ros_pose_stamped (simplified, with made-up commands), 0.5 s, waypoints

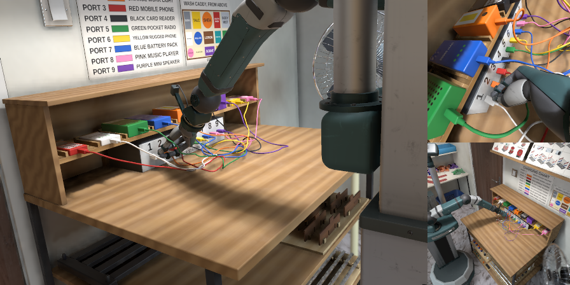R 151 782 834, -49 71 -51, 83 19 -53, 0, tips 14 47 123, 23 52 125, 4 49 124. Base. Camera -566 7 1117, 75 61 -25, 61 -79 -8
pose: {position: {x: 0.1507, y: 0.7822, z: 0.8336}, orientation: {x: -0.633, y: -0.596, z: -0.073, w: 0.489}}
gripper: {position: 0.0000}
thumb: {thumb_x: 0.0141, thumb_y: 0.0474, thumb_z: 0.1229}
index: {index_x: 0.0227, index_y: 0.0518, index_z: 0.1252}
middle: {middle_x: 0.0037, middle_y: 0.0486, middle_z: 0.1238}
base: {forward: 0.0000, left: 0.0000, turn_left: 0.000}

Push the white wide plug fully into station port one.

pose: {position: {x: 0.1483, y: 0.7852, z: 0.8329}, orientation: {x: -0.633, y: -0.595, z: -0.073, w: 0.489}}
thumb: {thumb_x: 0.0156, thumb_y: 0.0492, thumb_z: 0.1219}
index: {index_x: 0.0233, index_y: 0.0487, index_z: 0.1244}
middle: {middle_x: 0.0063, middle_y: 0.0476, middle_z: 0.1238}
base: {forward: -0.0001, left: 0.0000, turn_left: 0.000}
